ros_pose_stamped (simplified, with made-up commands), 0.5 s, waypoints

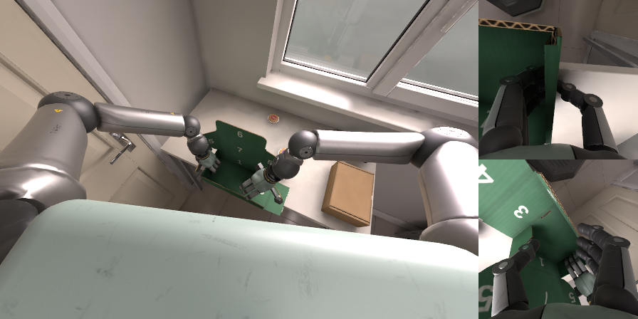R 340 -23 122, 1 34 -94, -66 71 25, 61, tips 0 -41 145, 23 38 147, 0 38 147, -23 38 146. L 460 199 25, 9 -2 -100, 32 95 2, 3, tips 0 2 141, 23 -19 145, 0 -19 145, -23 -20 145. Base. Head 7 61. Camera 118 7 754, 48 6 -88, 12 -99 0
right_pose: {position: {x: 0.3396, y: -0.0230, z: 0.1224}, orientation: {x: -0.346, y: 0.922, z: 0.159, w: 0.063}}
right_gripper: {position: 0.0605}
right_thumb: {thumb_x: 0.0000, thumb_y: -0.0406, thumb_z: 0.1452}
right_index: {index_x: 0.0230, index_y: 0.0380, index_z: 0.1466}
right_middle: {middle_x: 0.0000, middle_y: 0.0377, middle_z: 0.1465}
right_ring: {ring_x: -0.0230, ring_y: 0.0380, ring_z: 0.1464}
left_pose: {position: {x: 0.4597, y: 0.1986, z: 0.0246}, orientation: {x: 0.162, y: 0.986, z: 0.000, w: 0.047}}
left_gripper: {position: 0.0032}
left_thumb: {thumb_x: 0.0000, thumb_y: 0.0017, thumb_z: 0.1407}
left_index: {index_x: 0.0230, index_y: -0.0192, index_z: 0.1451}
left_middle: {middle_x: 0.0000, middle_y: -0.0193, middle_z: 0.1452}
left_ring: {ring_x: -0.0230, ring_y: -0.0196, ring_z: 0.1448}
base: {forward: 0.0000, left: 0.0000, turn_left: 0.000}
head: {pan: 0.117, tilt: 1.066}

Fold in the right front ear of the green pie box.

right_pose: {position: {x: 0.3002, y: -0.0436, z: 0.1244}, orientation: {x: -0.142, y: 0.946, z: 0.292, w: -0.023}}
right_gripper: {position: 0.0614}
right_thumb: {thumb_x: 0.0000, thumb_y: -0.0405, thumb_z: 0.1452}
right_index: {index_x: 0.0230, index_y: 0.0383, index_z: 0.1466}
right_middle: {middle_x: 0.0000, middle_y: 0.0380, middle_z: 0.1465}
right_ring: {ring_x: -0.0230, ring_y: 0.0383, ring_z: 0.1464}
left_pose: {position: {x: 0.4588, y: 0.1999, z: 0.0187}, orientation: {x: 0.157, y: 0.987, z: 0.003, w: 0.043}}
left_gripper: {position: 0.0000}
left_thumb: {thumb_x: 0.0000, thumb_y: -0.0182, thumb_z: 0.1269}
left_index: {index_x: 0.0230, index_y: -0.0068, index_z: 0.1411}
left_middle: {middle_x: 0.0000, middle_y: -0.0057, middle_z: 0.1408}
left_ring: {ring_x: -0.0230, ring_y: -0.0046, ring_z: 0.1398}
base: {forward: 0.0000, left: 0.0002, turn_left: 0.001}
